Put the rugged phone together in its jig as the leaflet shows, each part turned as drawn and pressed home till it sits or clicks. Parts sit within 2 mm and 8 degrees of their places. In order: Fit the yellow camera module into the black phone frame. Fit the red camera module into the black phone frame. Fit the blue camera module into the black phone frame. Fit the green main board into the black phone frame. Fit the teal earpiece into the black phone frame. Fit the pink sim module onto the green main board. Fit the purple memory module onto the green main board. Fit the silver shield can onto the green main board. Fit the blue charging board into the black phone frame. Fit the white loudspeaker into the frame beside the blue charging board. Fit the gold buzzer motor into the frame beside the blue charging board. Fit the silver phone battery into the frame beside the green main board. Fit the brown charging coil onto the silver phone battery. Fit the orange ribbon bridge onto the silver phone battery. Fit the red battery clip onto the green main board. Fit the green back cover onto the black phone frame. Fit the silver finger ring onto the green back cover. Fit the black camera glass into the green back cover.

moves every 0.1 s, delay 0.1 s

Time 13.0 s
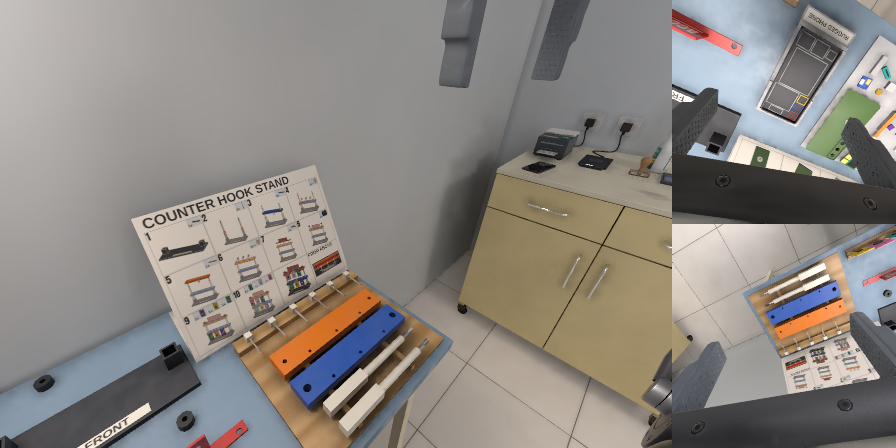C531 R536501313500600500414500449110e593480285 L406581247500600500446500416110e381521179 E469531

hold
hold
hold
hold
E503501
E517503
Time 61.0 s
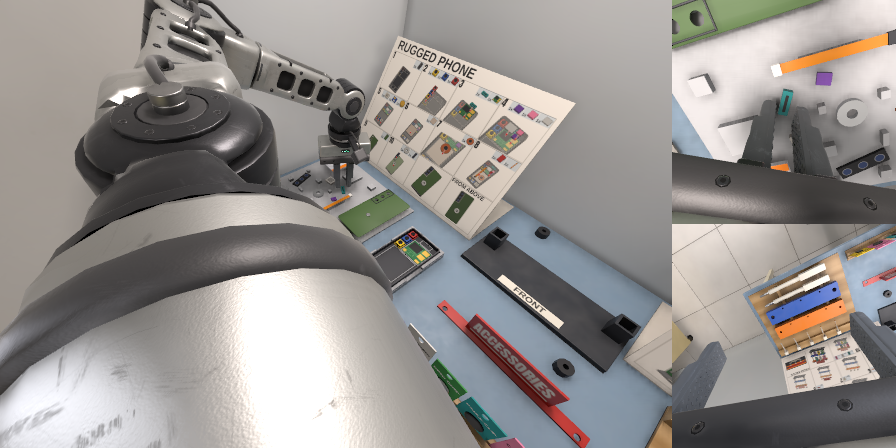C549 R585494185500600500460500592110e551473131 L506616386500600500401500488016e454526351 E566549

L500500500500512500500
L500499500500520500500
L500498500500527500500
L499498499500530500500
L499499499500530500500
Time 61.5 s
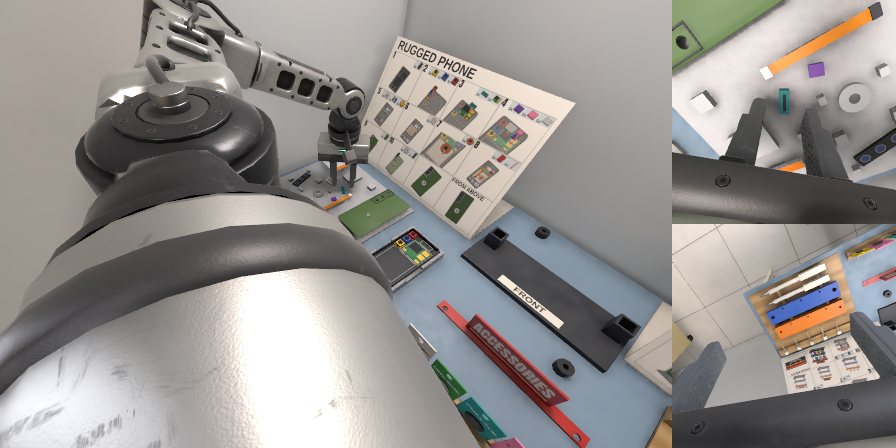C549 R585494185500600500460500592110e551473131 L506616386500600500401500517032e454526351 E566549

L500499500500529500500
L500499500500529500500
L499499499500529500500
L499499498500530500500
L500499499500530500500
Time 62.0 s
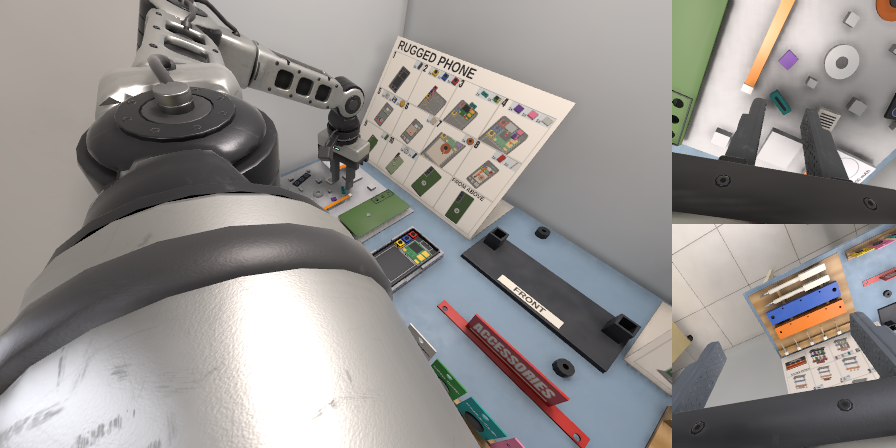C549 R585494185500600500460500592110e551473131 L505615386500600500426500567032e453526350 E566549

L500499499500529500500
L499500499500529500500
L499500499500528500500
L499500499500523500500
L499500499500516500500
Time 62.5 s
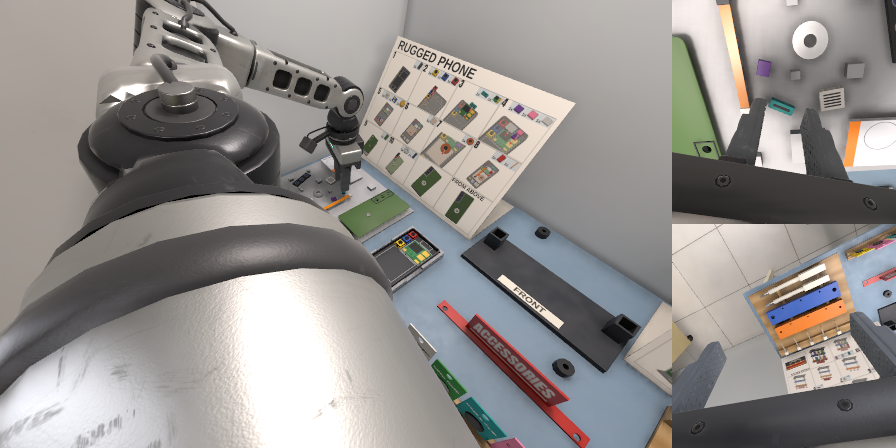C549 R585494185500600500460500592110e551473131 L505615385500600500473500596032e453526350 E566549

L500500500500508500500
hold
L500501500
hold
hold
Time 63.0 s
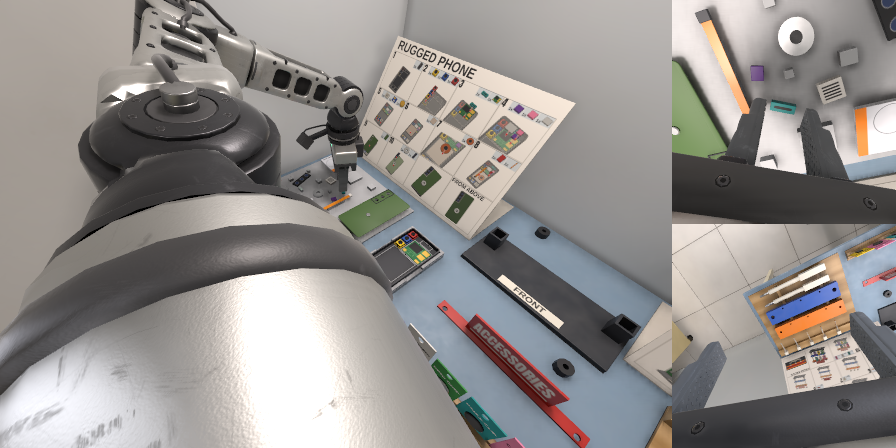C549 R585494185500600500460500592110e551473131 L505615385500600500488500599032e452526350 E566549

L500505500
L499511500
L499510500
L501506500
L500504499
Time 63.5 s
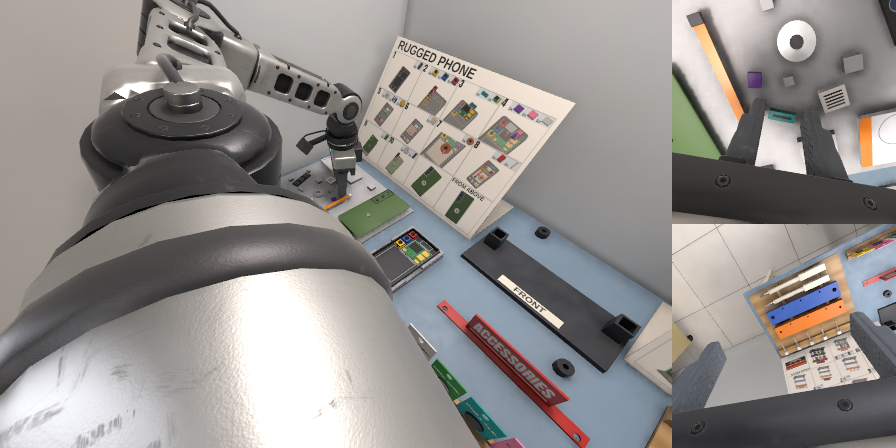C549 R585494185500600500460500592110e551473131 L505618385500600500488500599032e454526351 E566549

hold
L500501500
hold
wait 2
L500500500500500500488
hold
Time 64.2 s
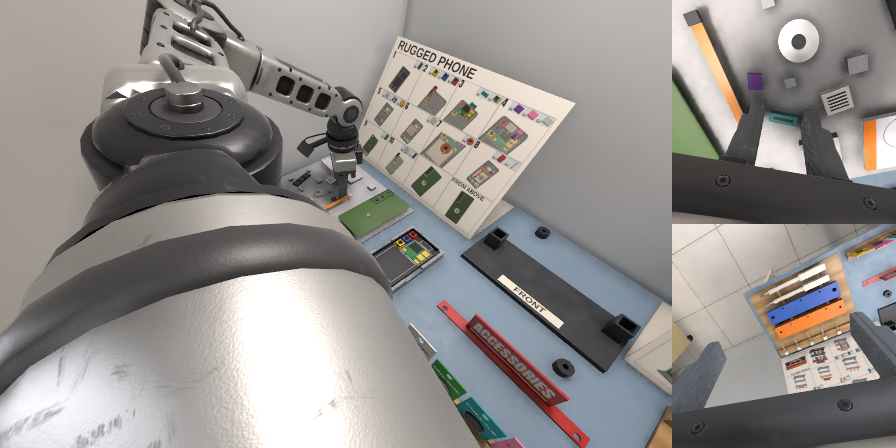C549 R585494185500600500460500592110e551473131 L505620385500600500488500599032e454526351 E566549

hold
hold
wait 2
L500493500
L501486499
L505486494500498500500
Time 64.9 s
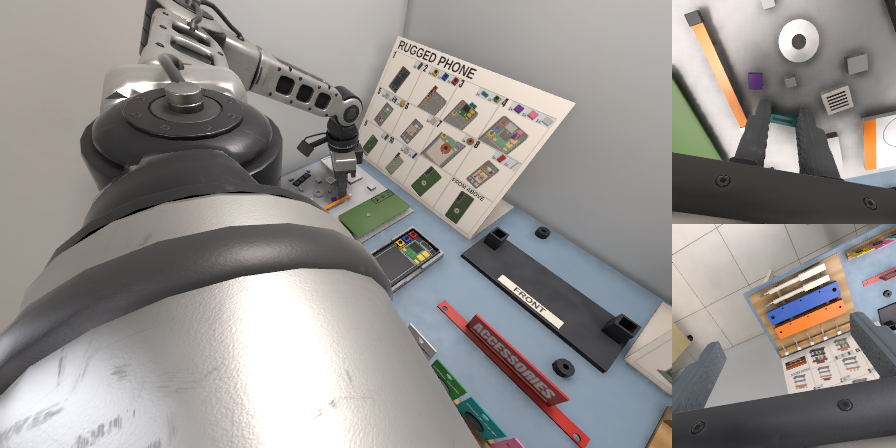C549 R585494185500600500460500592110e551473131 L505618385500600500488500599023e454526351 E566549

L513489487500495500500
L522490477500492500500
L530489469500490500500
L533491466500489500500
L533494464499489500500
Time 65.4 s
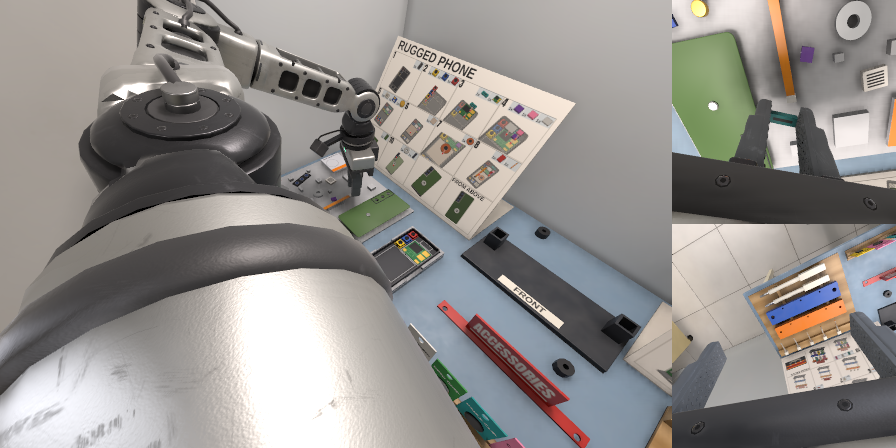C549 R585494185500600500460500592110e551473131 L514612376500600500477500597023e454526351 E566549

L533497464499489500500
L534499464500489500500
L534501464500489500500
L534503465500489500500e532502507
L533505465499489499500e536503505
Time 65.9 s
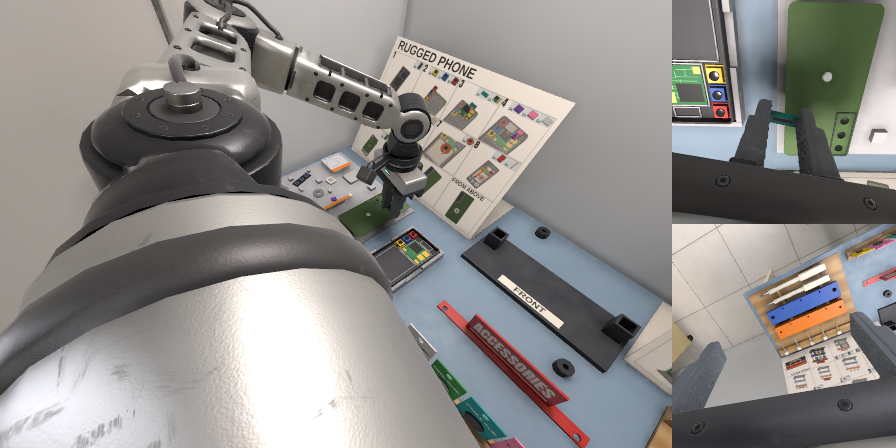C549 R585494185500600500460500592110e551473131 L533610356500600500457499590023e466528354 E566549

L532507466500489499500e536505503
L524508473500491500500e530507501
L517507482499494500500e522504500
L508505492
L502501498500499499500
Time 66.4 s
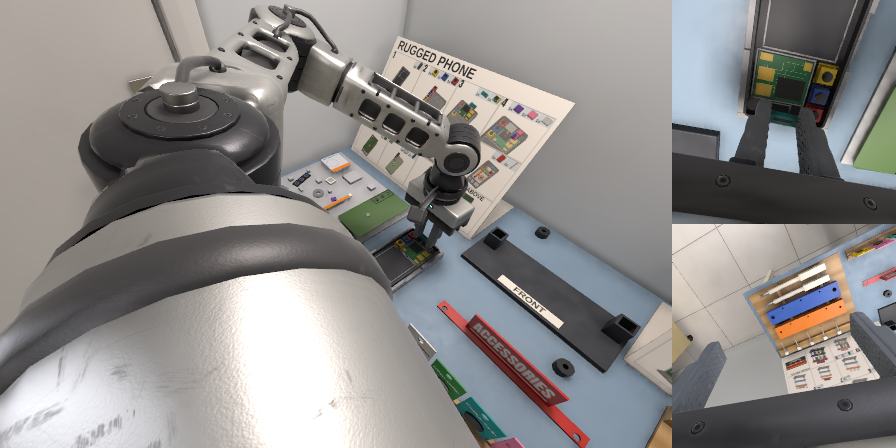C549 R585494185500600500460500592110e551473131 L547614340500600500442500581023e483530356 E566549

hold
L500500500500500500500
L500501500
L500505500
L500508500
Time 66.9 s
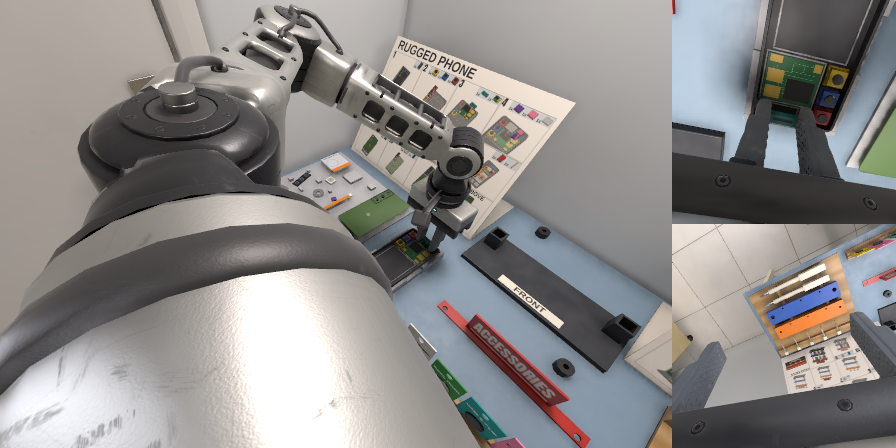C549 R585494185500600500460500592110e551473131 L548614339500600500441500581023e484530356 E566549

L500507500
hold
L500501500
hold
hold
hold
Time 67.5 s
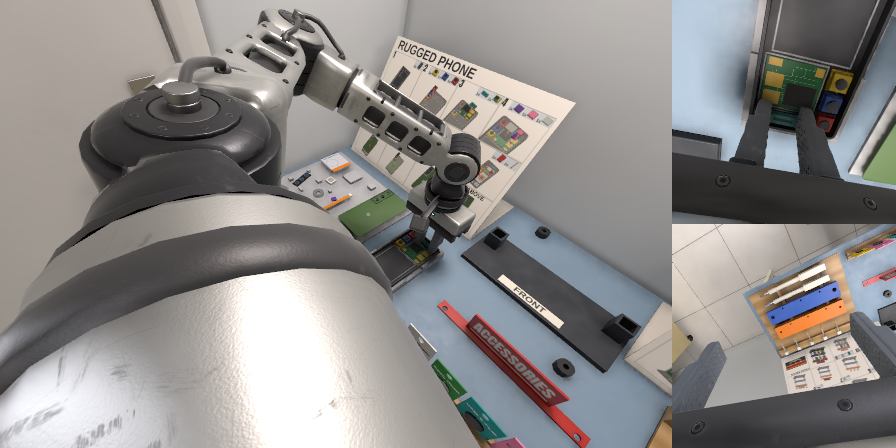C549 R585494185500600500460500592110e551473131 L548617339500600500441500581023e485531356 E566549

L500500500500500500515
L500500500500500500504
hold
hold
hold
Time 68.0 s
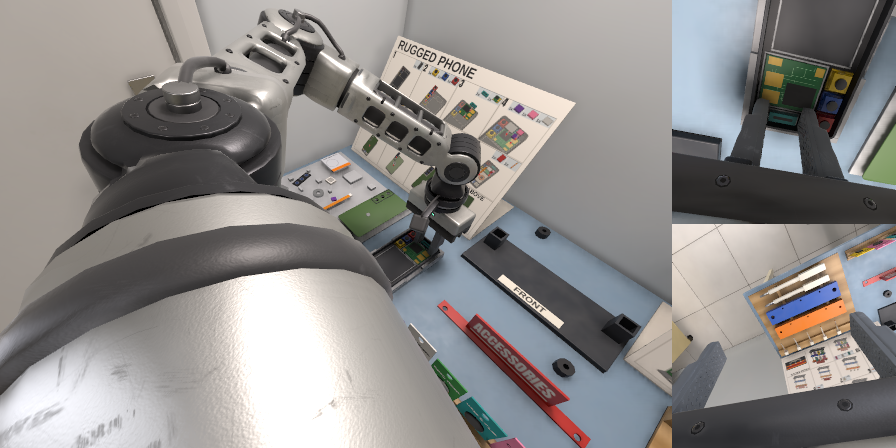C549 R585494185500600500460500592110e551473131 L548617339500600500441500581027e485531356 E566549

hold
L500498500
L500495500
L500495500
hold
hold
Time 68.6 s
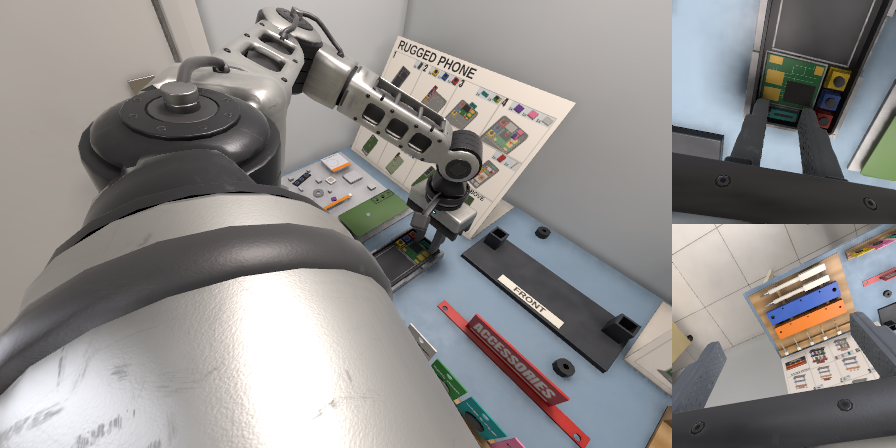C549 R585494185500600500460500592110e551473131 L548615339500600500441500581027e485531356 E566549

hold
L500500500500500500485
hold
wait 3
L500501500
L500502500
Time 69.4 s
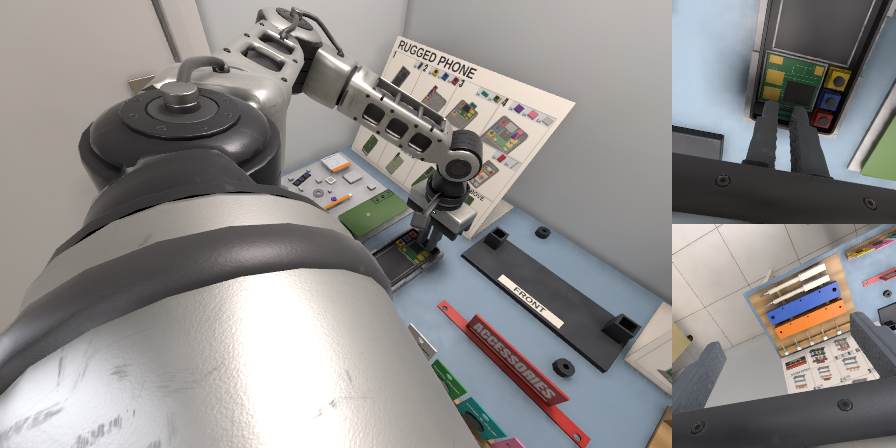C549 R585494185500600500460500592110e551473131 L548615339500600500441500581012e484531356 E566549

L500503500
L500503500
L500503500
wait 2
L500500500
L500497500
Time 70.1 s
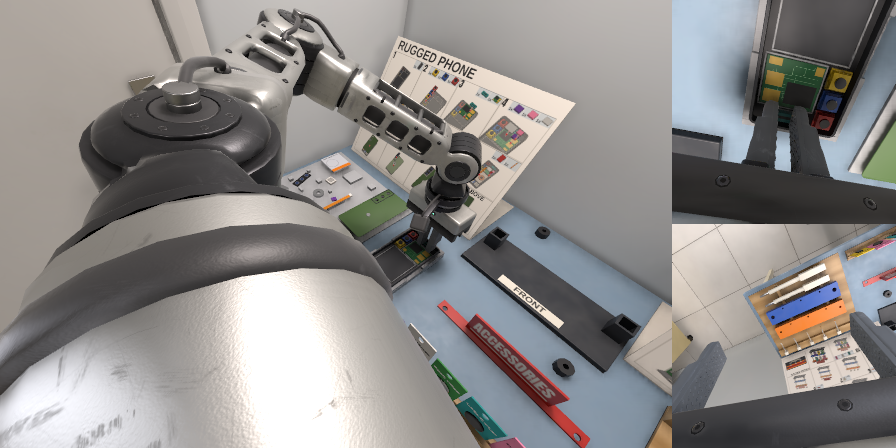C549 R585494185500600500460500592110e551473131 L548616339500600500441500581012e485531356 E566549

L500492500
L500490500
L500493500
hold
hold
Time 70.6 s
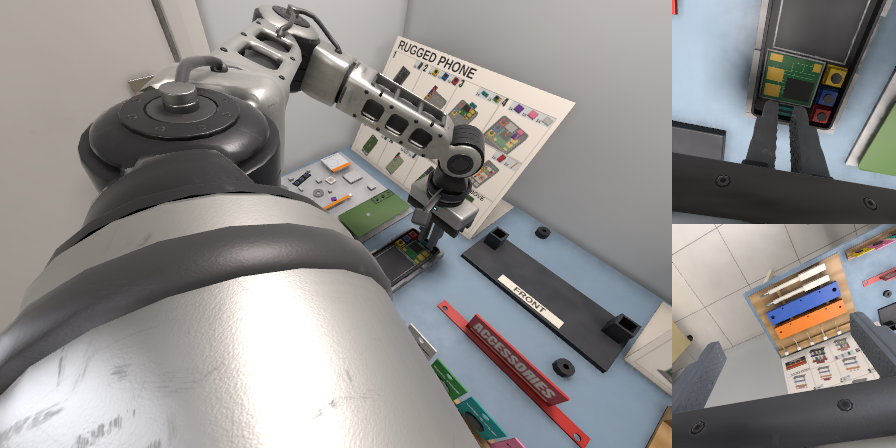C549 R585494185500600500460500592110e551473131 L548613339500600500441500581012e484530356 E566549

hold
L491497502500505501509
L480494505500511501500
L467492508500519500500
L456491511500525500500
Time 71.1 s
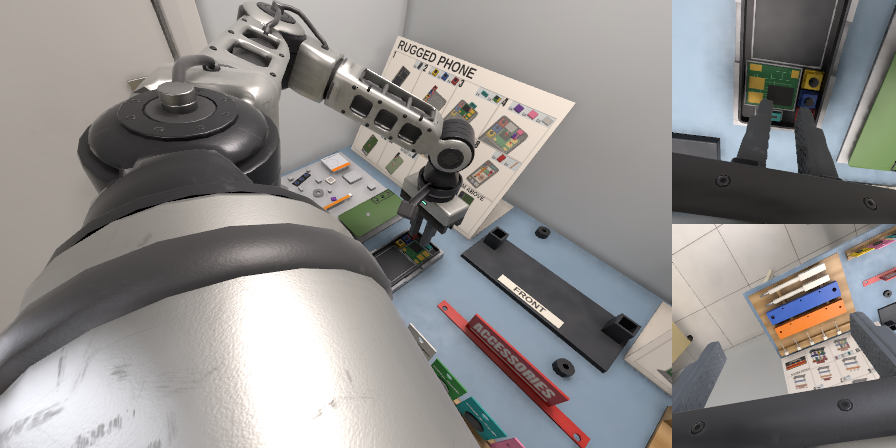C549 R585494185500600500460500592110e551473131 L542611341500600500451500587021e479529356 E566549

L451493512500528500500
L451497511500528500500
L451500511500528500500
L451501512500528500500
L451504511500528501500
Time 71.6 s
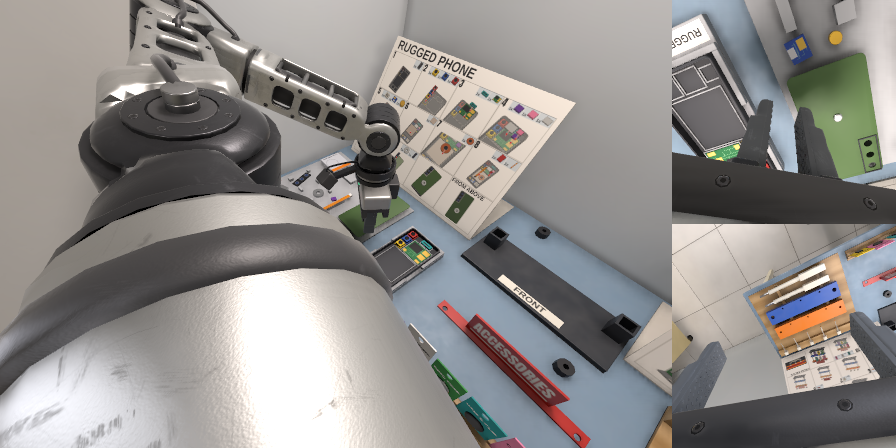C549 R585494185500600500460500592110e551473131 L515609347500600500502500600021e452525350 E566549

L452506511500529501500e463494477
L452510511500529501500e465494475
L454513511500527500500
L464513509500522500500
L477511506500515500500
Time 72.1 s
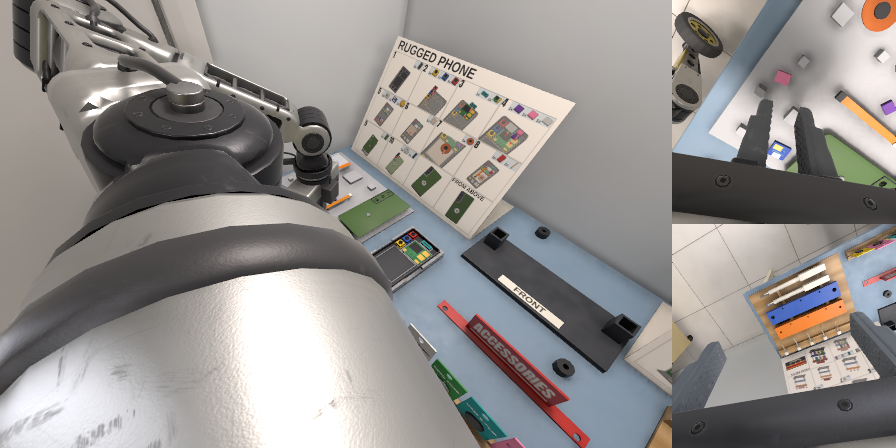C549 R585494185500600500460500592110e551473131 L489614353500600500551500586021e432521337 E566549

L489506503500508500500
hold
hold
L500500500
L500501500
L500504500
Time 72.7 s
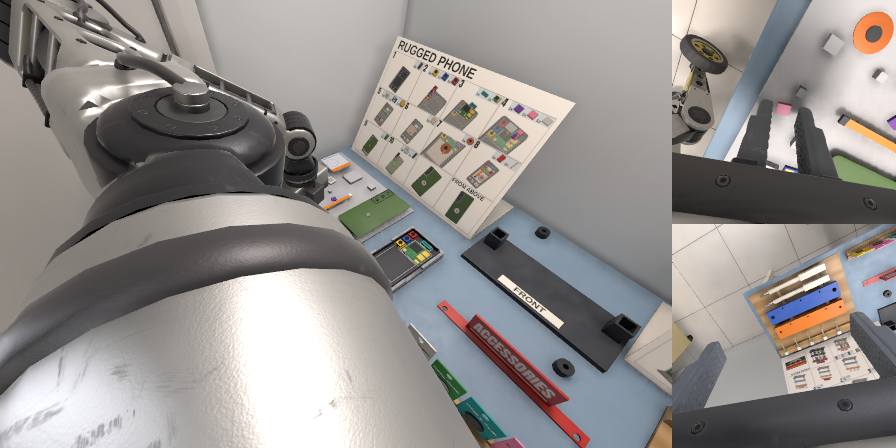C549 R585494185500600500460500592110e551473131 L485616354500600500560500580021e429520334 E566549

L500508500501501501500
L500508500
L500506500500500500500
L500503500
L500502500
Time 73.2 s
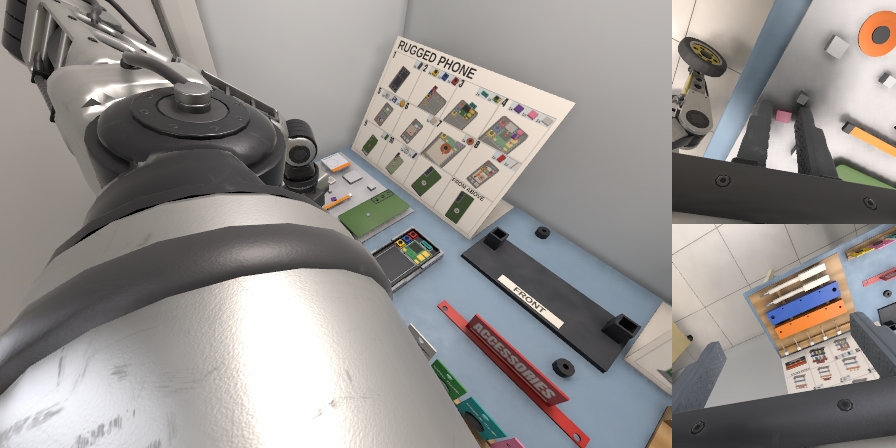C549 R585494185500600500460500592110e551473131 L485619354500600500561500579021e431520336 E566549

hold
L500500500
hold
hold
L500500500500500500488
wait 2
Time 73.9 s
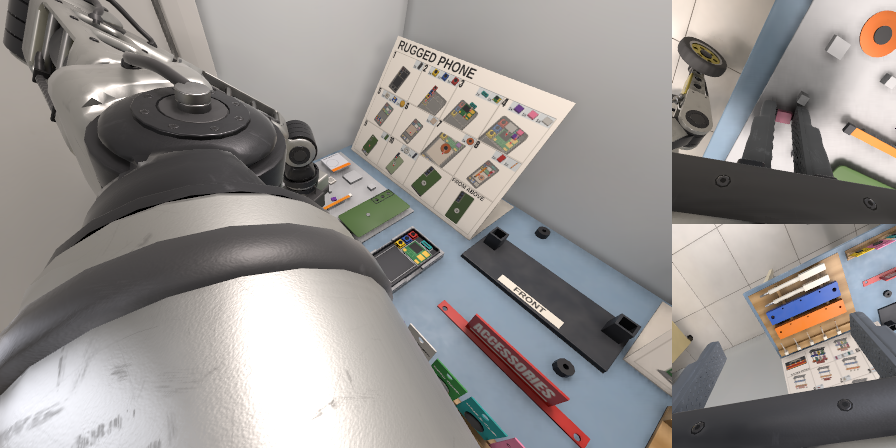C549 R585494185500600500460500592110e551473131 L485620354500600500561500580012e431520336 E566549

hold
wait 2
L500493500
L502487499500499500500
L508487497500495500500
L518489494500489500500
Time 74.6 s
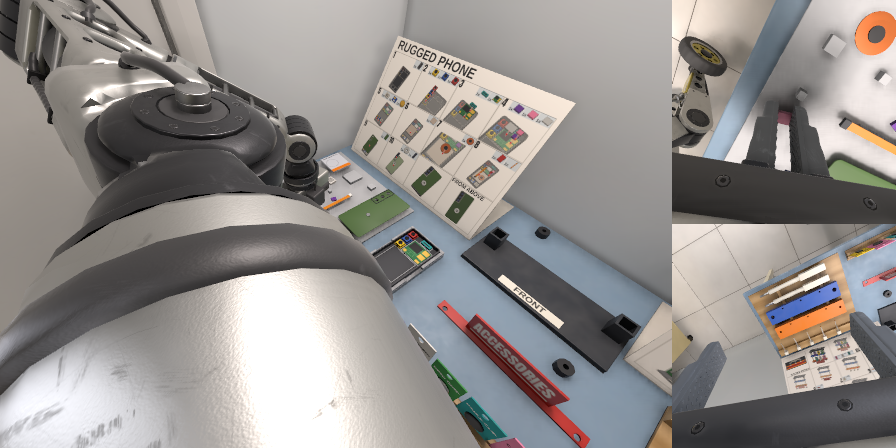C549 R585494185500600500460500592110e551473131 L485617354500600500560500580012e430519335 E566549

L532490490500481500500
L543490487500475500500
L547491485500472500500
L548494484500471500500
L548497484500471499500
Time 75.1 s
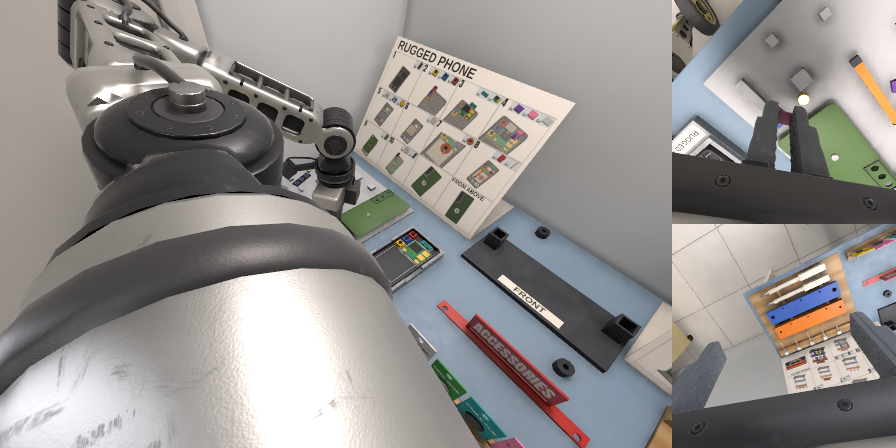C549 R585494185500600500460500592110e551473131 L503611348499600501526500596012e440523343 E566549

L548499485500471499500
L548501485500472500500
L548503484500472500500
L548505484500471499500e554504511
L546507485500472499500e552504506
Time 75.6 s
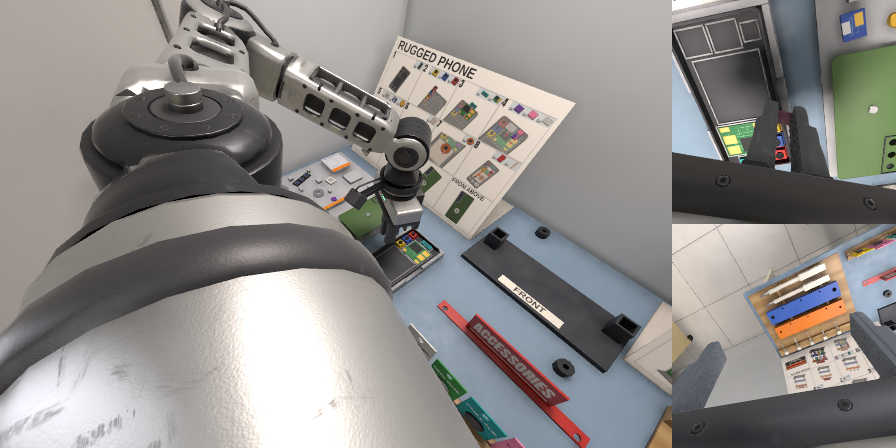C549 R585494185500600500460500592110e551473131 L530611340499600501473499596012e466528354 E566549

L536507489500478499500e540505502
L523508492499485500500
L512504497500492499500
hold
hold
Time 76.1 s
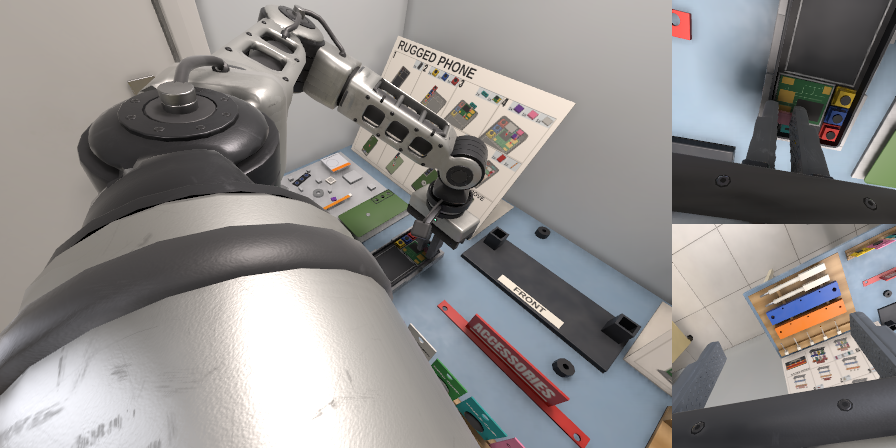C549 R585494185500600500460500592110e551473131 L547615334499600500441499580012e485530356 E566549

hold
L500501500499501500500
L499502500
hold
L500501500
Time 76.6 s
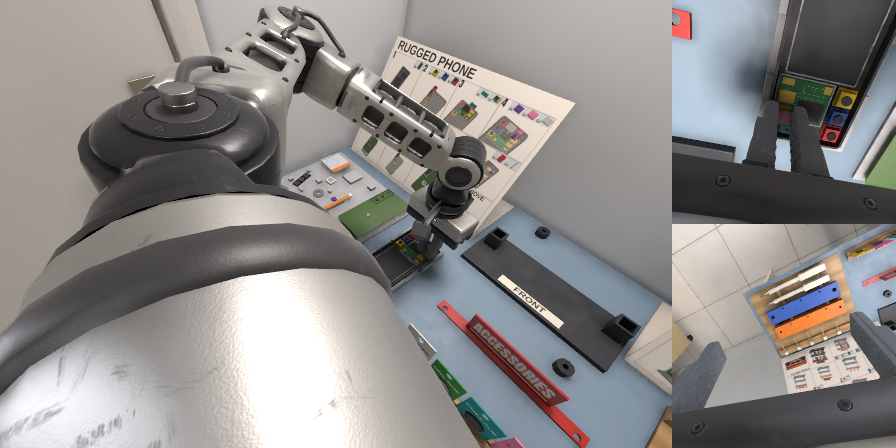C549 R585494185500600500460500592110e551473131 L547615334500600500441500581012e485530356 E566549

L500501500
L500501500
L500501500
hold
hold
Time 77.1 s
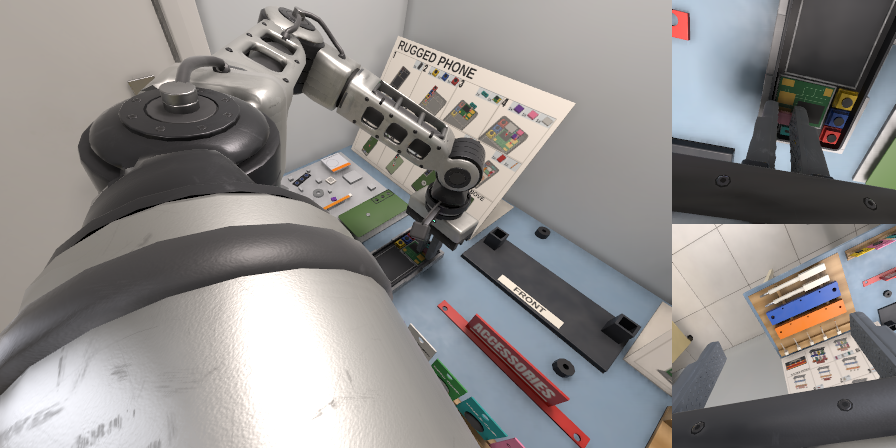C549 R585494185500600500460500592110e551473131 L547615334500600500441500581012e485530356 E566549

L500500500500500500504
hold
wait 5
L500499500
L500498500
L500498500
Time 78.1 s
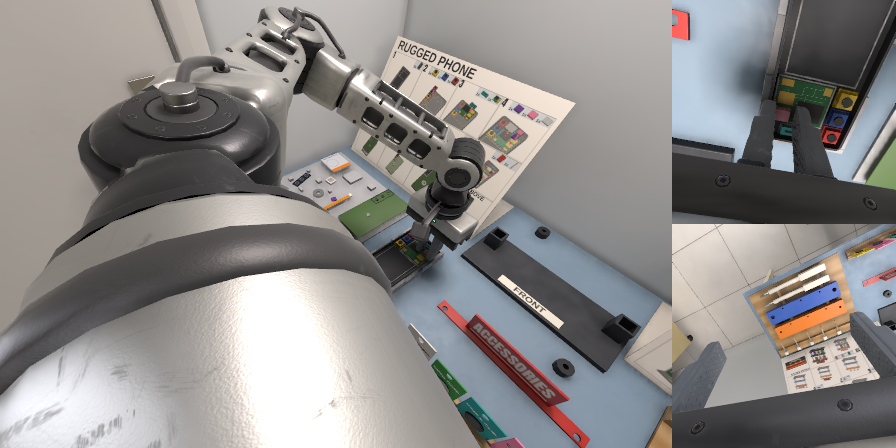C549 R585494185500600500460500592110e551473131 L547615334500600500441500581016e485530356 E566549

hold
hold
L502500501500500500484
L503500502
hold
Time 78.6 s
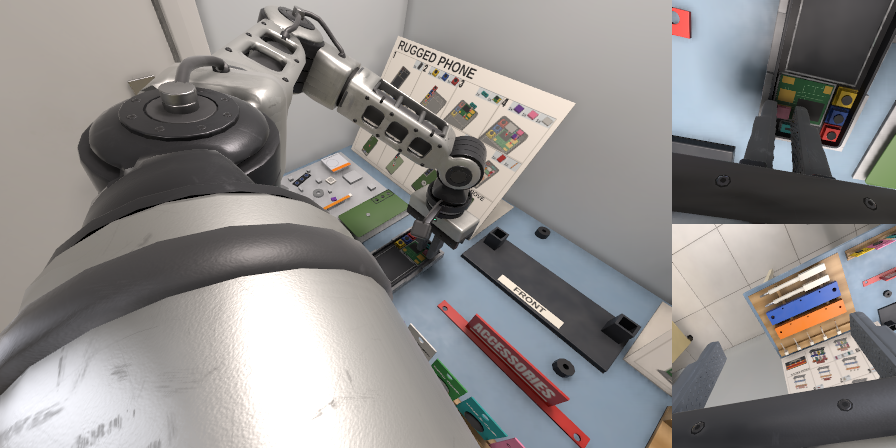C549 R585494185500600500460500592110e551473131 L547615335500600500441500581000e485530356 E566549

hold
L500501500
L500503500
L500504500
L500504500
L500503500
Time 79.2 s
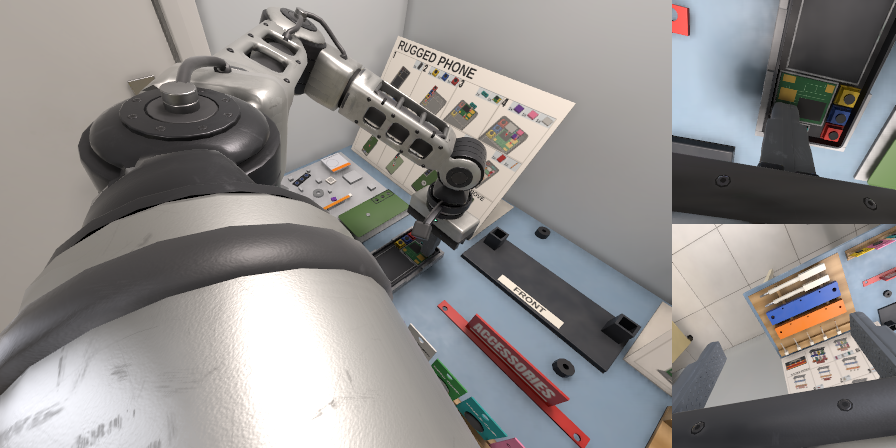C549 R585494185500600500460500592110e551473131 L548616335500600500441500581000e486531356 E566549

L500503500
hold
hold
L499500500
L499497500
L500493500
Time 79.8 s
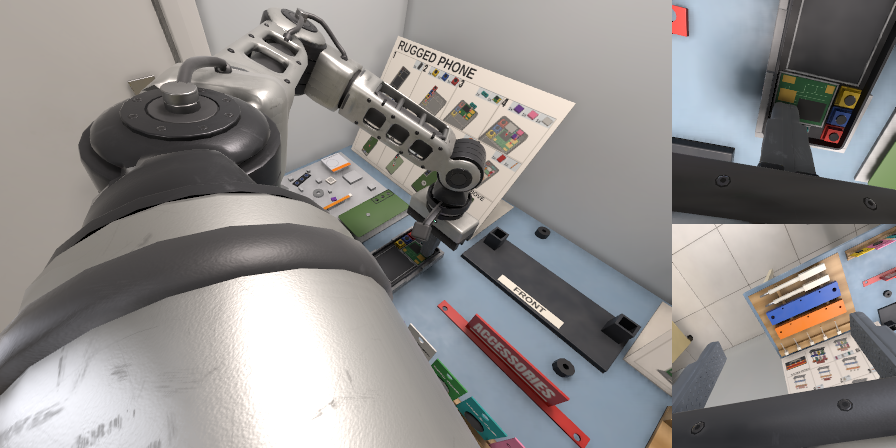C549 R585494185500600500460500592110e551473131 L547616335500600500441500581000e486531356 E566549

L501491500
L500494500
hold
hold
hold
L493497506500495500521
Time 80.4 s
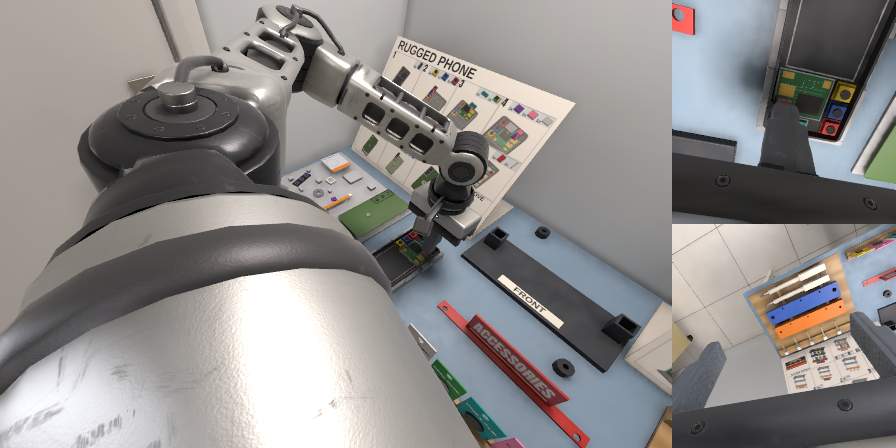C549 R585494185500600500460500592110e551473131 L548613335500600500441500581000e485530356 E566549

L485493513500488500500
L476491522500481500500
L468491530500475500500
L464494533500472500500
L462497534500472500500
